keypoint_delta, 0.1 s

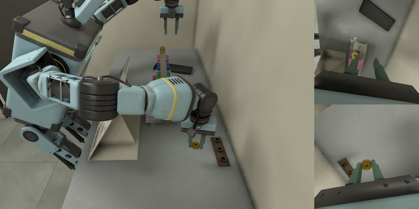R 138 594 544, 1 100 -1, -98 1 20, 28. L 68 372 1108, 0 100 0, 100 0 0, 41. Base. Camera 690, 0 60 80, 100 0 0

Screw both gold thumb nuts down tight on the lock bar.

R486467532490501505507499499 L469526482499500499499500498 B500500500
